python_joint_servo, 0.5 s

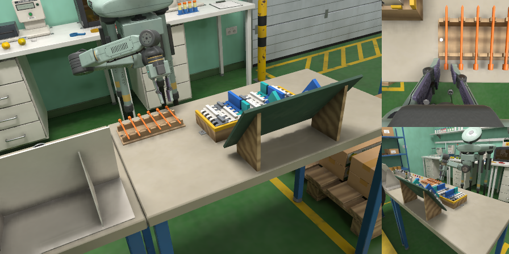R joints 76 99 -64 128 -83 93 -126, 641 -61 912, 34 1 -94, 1 -100 0, 24. Torso joints 551. Base. Camera 1792 -378 1462, -81 29 -51, 39 91 -10
arm.servo_j([1.324, 1.727, -1.117, 2.233, -1.446, 1.618, -2.192])
arm.gripper.move(0.024)
torso.move(0.551)
base.move(0.000, 0.000, 0.000)

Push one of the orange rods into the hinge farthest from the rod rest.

arm.servo_j([1.332, 1.714, -1.134, 2.242, -1.467, 1.607, -2.197])
